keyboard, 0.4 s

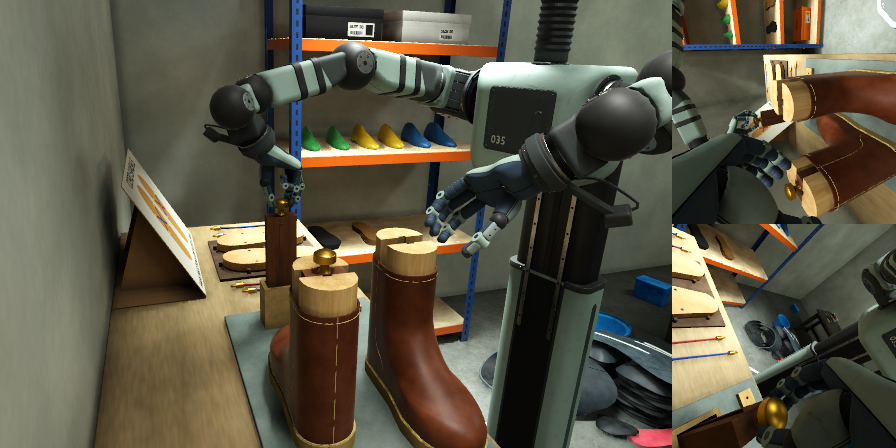R -94 262 900, 2 100 -1, 76 -1 65, 22, tips 11 22 104, 21 57 106, 5 57 105, -8 34 49. L 146 203 557, -63 74 -23, 28 -6 -96, 51, tips 13 -8 104, 18 -71 105, 3 -71 106, -10 -72 102. Base. Camera 1325, 1 32 95, 100 -3 0

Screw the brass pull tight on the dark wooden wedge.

R> w1 i1 e47 x14 thumb 0 -6 2 index 0 3 1 middle 0 2 1 ring 0 1 -1
